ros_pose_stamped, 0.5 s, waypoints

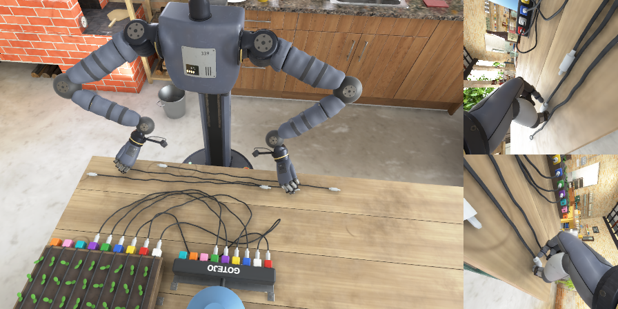R 365 -313 14, 2 -57 -82, 100 1 2, 9, tips 15 29 124, 15 64 126, 7 43 74, -10 40 66, -21 39 60. L 360 411 15, 2 58 -81, -100 1 -2, 10, tips 15 -29 124, 15 -65 125, 6 -44 74, -10 -41 66, -22 -40 59. Base. Camera 971 241 990, -61 -8 -79, -14 99 1
right_pose: {position: {x: 0.3650, y: -0.3126, z: 0.0144}, orientation: {x: 0.675, y: 0.674, z: -0.206, w: 0.220}}
right_gripper: {position: 0.0095}
right_thumb: {thumb_x: 0.0149, thumb_y: 0.0294, thumb_z: 0.1244}
right_index: {index_x: 0.0154, index_y: 0.0643, index_z: 0.1258}
right_middle: {middle_x: 0.0066, middle_y: 0.0434, middle_z: 0.0741}
right_ring: {ring_x: -0.0096, ring_y: 0.0400, ring_z: 0.0658}
right_little: {little_x: -0.0209, little_y: 0.0387, little_z: 0.0597}
left_pose: {position: {x: 0.3598, y: 0.4110, z: 0.0151}, orientation: {x: -0.671, y: 0.675, z: 0.209, w: 0.225}}
left_gripper: {position: 0.0100}
left_thumb: {thumb_x: 0.0151, thumb_y: -0.0291, thumb_z: 0.1244}
left_index: {index_x: 0.0151, index_y: -0.0647, index_z: 0.1253}
left_middle: {middle_x: 0.0063, middle_y: -0.0436, middle_z: 0.0739}
left_ring: {ring_x: -0.0096, ring_y: -0.0405, ring_z: 0.0660}
left_little: {little_x: -0.0217, little_y: -0.0396, little_z: 0.0591}
base: {forward: 0.0000, left: 0.0000, turn_left: 0.000}

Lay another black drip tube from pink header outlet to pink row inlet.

right_pose: {position: {x: 0.3651, y: -0.3126, z: 0.0123}, orientation: {x: 0.675, y: 0.674, z: -0.205, w: 0.220}}
right_gripper: {position: 0.0052}
right_thumb: {thumb_x: 0.0152, thumb_y: 0.0337, thumb_z: 0.1242}
right_index: {index_x: 0.0152, index_y: 0.0593, index_z: 0.1257}
right_middle: {middle_x: 0.0066, middle_y: 0.0434, middle_z: 0.0737}
right_ring: {ring_x: -0.0097, ring_y: 0.0400, ring_z: 0.0658}
right_little: {little_x: -0.0207, little_y: 0.0386, little_z: 0.0598}
left_pose: {position: {x: 0.3596, y: 0.4113, z: 0.0127}, orientation: {x: -0.671, y: 0.676, z: 0.209, w: 0.224}}
left_gripper: {position: 0.0060}
left_thumb: {thumb_x: 0.0149, thumb_y: -0.0336, thumb_z: 0.1242}
left_index: {index_x: 0.0151, index_y: -0.0607, index_z: 0.1253}
left_middle: {middle_x: 0.0062, middle_y: -0.0437, middle_z: 0.0736}
left_ring: {ring_x: -0.0096, ring_y: -0.0406, ring_z: 0.0656}
left_little: {little_x: -0.0214, little_y: -0.0397, little_z: 0.0584}
